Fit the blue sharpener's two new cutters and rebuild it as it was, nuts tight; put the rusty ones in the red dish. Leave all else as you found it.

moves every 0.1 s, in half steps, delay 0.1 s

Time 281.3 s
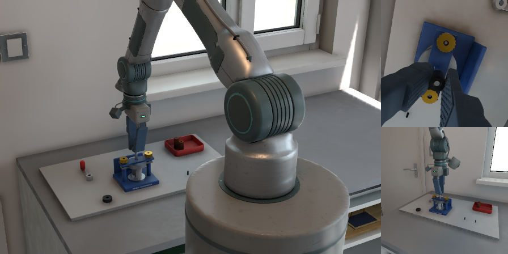C526 R458724661498600503453496588016e490581611

R500516498
R502502498
R502498498
hold
hold
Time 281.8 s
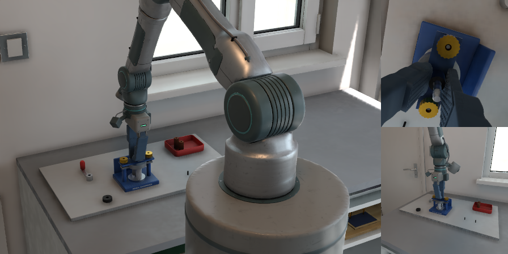C526 R458729661498600503453496588016e489585613

R500498498500500500510
hold
hold
hold
R502486500
R500464502
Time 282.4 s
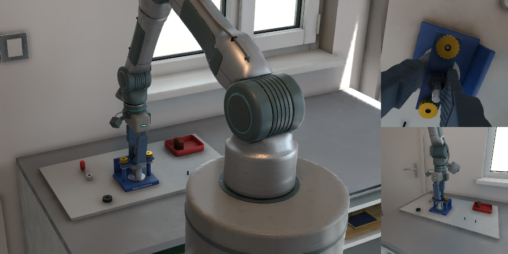C526 R458729661498600503453496588026e489585613

R500442502
R500428498
R494440497500490500500
R482468497500476498500
R462492497498454498500
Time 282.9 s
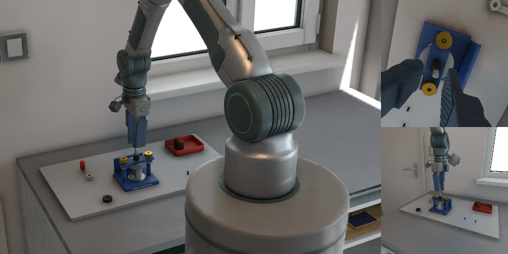C526 R457716662497600503450496587026e491576609

R444500497498432498500
R431500497498418500500
R430498494498414500500
R430518494498414500500
R429548496500414500500
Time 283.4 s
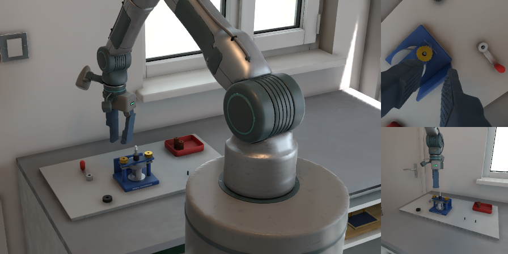C526 R442716661498600500409498542026e484581607

R429580496500414500500
R429598496500414500500
R440594496500424500500
R456574497502444500500
R474542497502466502500
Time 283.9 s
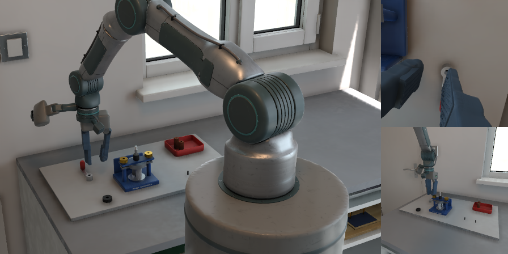C526 R424736660500600499406500467026e471605609

R490516498502486502500
hold
hold
hold
hold
hold
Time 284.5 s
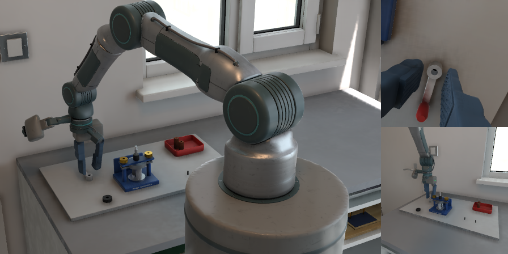C526 R420742660500600500412500453026e468611609

R506496499
hold
hold
hold
R502522500
R502542500
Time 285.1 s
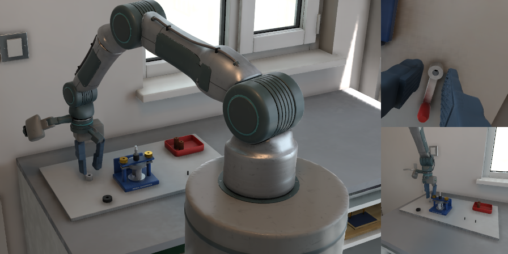C526 R420742660500600500412500453026e469611609

R504538499
R506512501
R506498501
hold
hold
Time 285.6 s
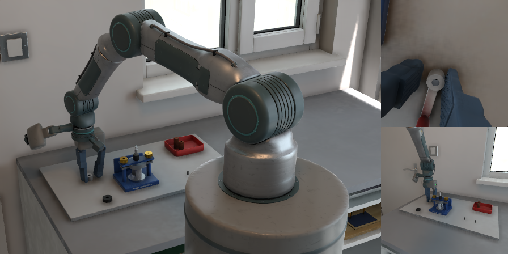C526 R421749660500600500412500453026e468617610

R502498498500500500483
hold
hold
hold
hold
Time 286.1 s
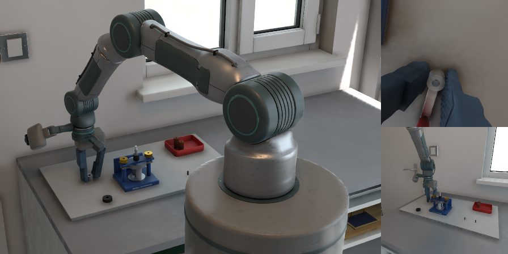C526 R421749660500600500412500453019e468617610

hold
R502474498
R504450499
R506418499
R517398497
R544386496500498500500
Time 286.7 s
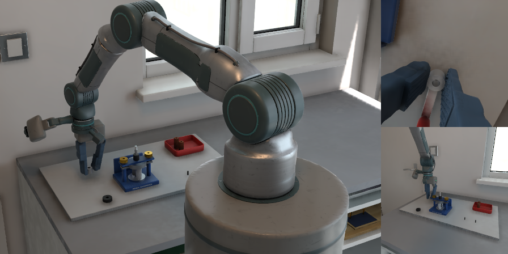C526 R421740660500600500412500453018e469609609

R574392494
R593416492
R602446491
R604476492498498498500
R599492493
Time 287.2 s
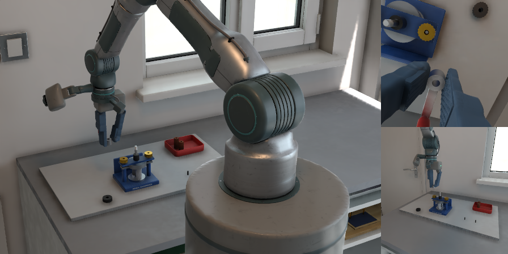C526 R439717659499600500412499452018e482583606

R581498493
R556498495
R529498496
hold
hold
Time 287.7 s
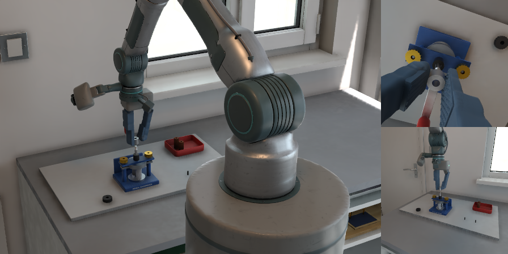C526 R457716658500600500413500451018e490576608

hold
hold
R502502498
R502506498
R502510498
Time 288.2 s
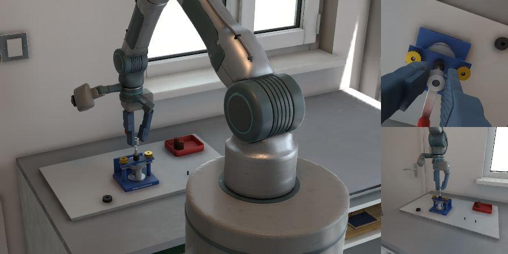C526 R457717658500600500413500451018e490576608

R500512498
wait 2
R502496498
hold
R502500498
R502508498
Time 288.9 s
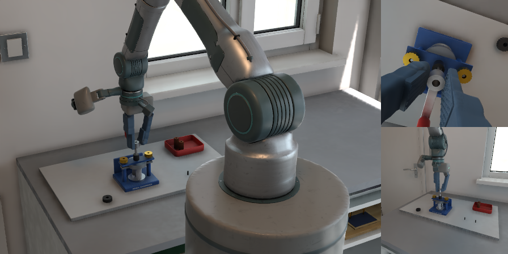C526 R457719658500600500413500451018e490578609

R502516498
R502514498
hold
hold
R502502500
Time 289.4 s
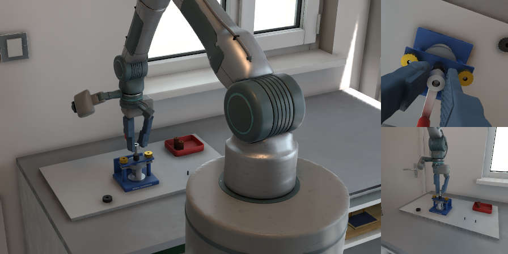C526 R457721658500600500413500451018e489580610

R500500502
R500500498
R502500492
R505500495
R506498501
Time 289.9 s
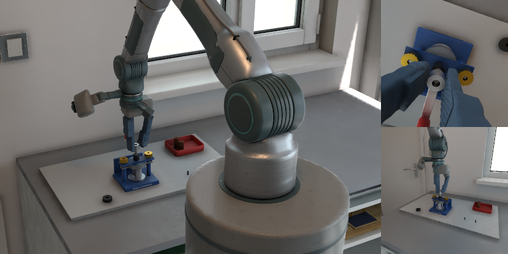C526 R457721658500600500413500451018e489580610

R502498500
R498498498
R501498496
R507496495
R507498497
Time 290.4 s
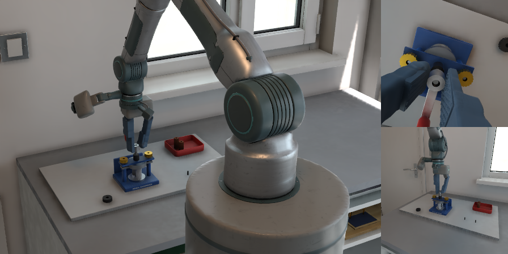C526 R457722658500600500413500451018e489580610

R502500498
hold
R502498498
hold
hold
R502504498
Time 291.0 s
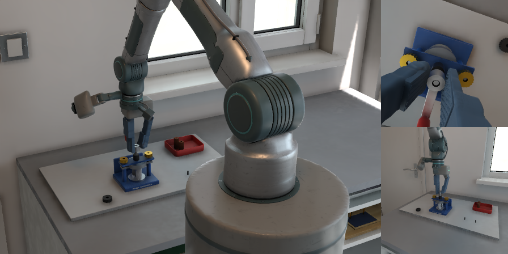C526 R457722658500600500413500451018e489580610

R502512498
R502514498
R502508498
R502502498
hold
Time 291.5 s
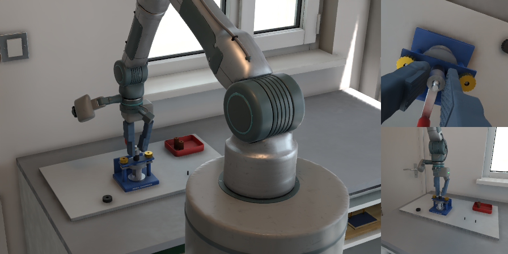C526 R457725658500600500413500451018e488582611

hold
R502498498500500500510
R502498498500500500509
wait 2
R502486498
R500464498
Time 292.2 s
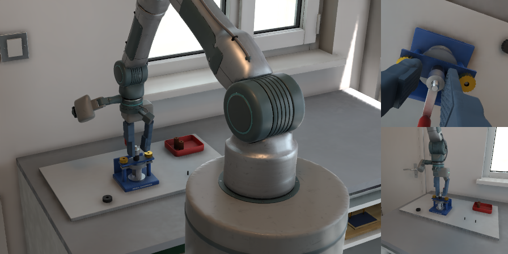C526 R457725658500600500413500451028e488582611

R498450498
R499452496
R498468491500490500508
R491484482498472502500
R482496466498450502500
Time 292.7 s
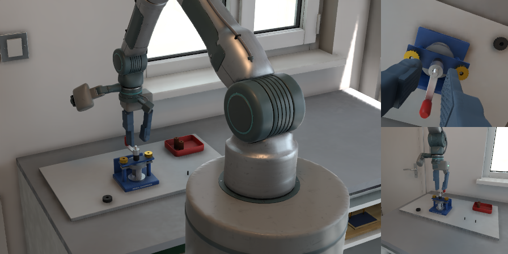C526 R456715657500600500414500449028e490576607

R475498450497426504500
R471498439495410503500
R470502435495406503500
R470522435494404501500
R469552437494404501500
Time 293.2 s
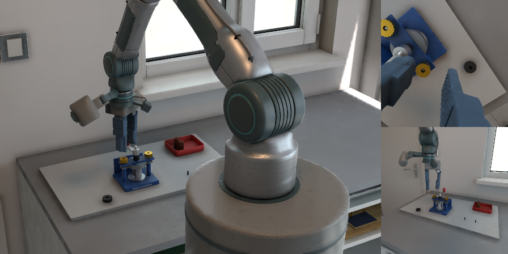C526 R450716645499600496465496406036e486573602

R469582439494408499500
R472600444494416499500
R480594457496436499500
R490572476498464500500
R498540489500484500500
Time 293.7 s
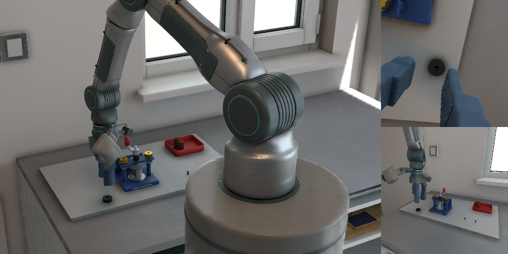C526 R442737630504600492541491409036e472588602

R503514496
hold
R502496500500502502500
hold
hold
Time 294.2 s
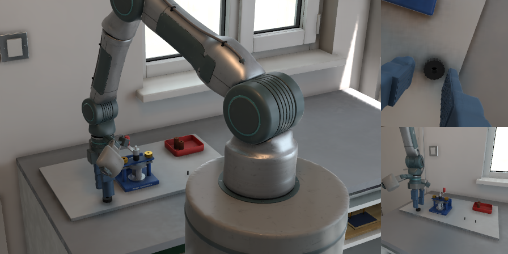C526 R441742629505600492547491412036e470592603

hold
R507498497
R511500494500498500500
hold
hold
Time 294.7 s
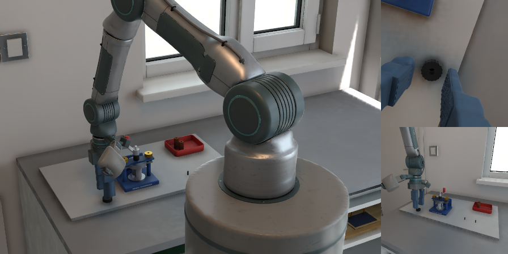C526 R442743628505600492548491413036e470592603

hold
R504518499
R505538497
R502534498
R500512502
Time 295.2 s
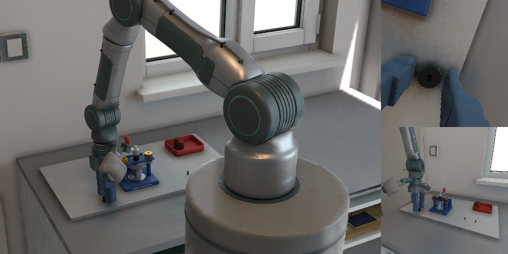C526 R443748628505600492548490413036e469596604

R502500502
hold
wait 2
R500496500
R500496502500500500481
hold
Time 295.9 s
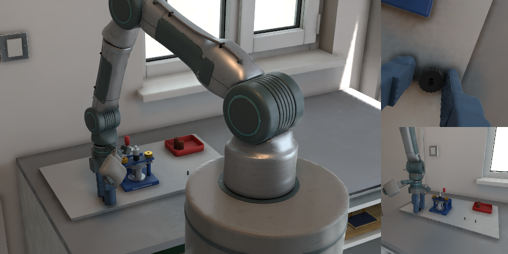C526 R442749628505600492548491413036e469598604

hold
hold
hold
hold
R502486498
R502470498
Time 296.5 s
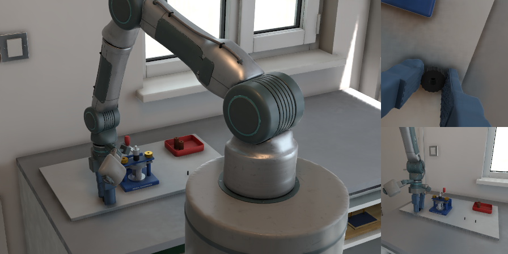C526 R442749629505600492548491413026e469598604

R502452498
R504440501500498500500
R512432512500480500500
R523430531500458500500
R537432552500430500500
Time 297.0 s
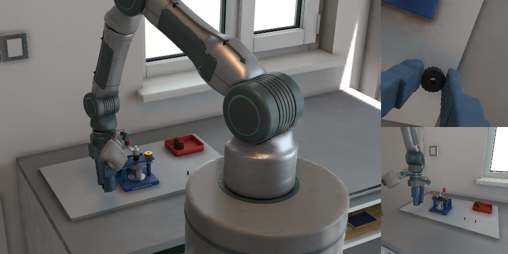C526 R443737630505600493553491415026e472588602

R546432568500406498500
R550432577500394498500
R550436577502394498500
R550452577502394498500
R549470575502398498500
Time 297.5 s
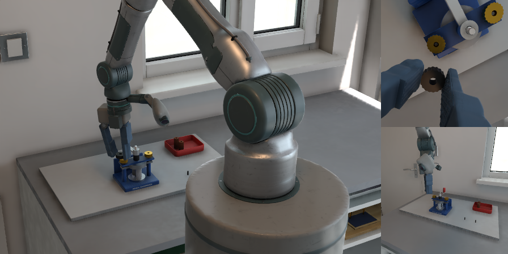C526 R454719647508600498598491482026e484577604

R539486561500416498500
R526494542502442500500
R512498521502470500500
hold
hold
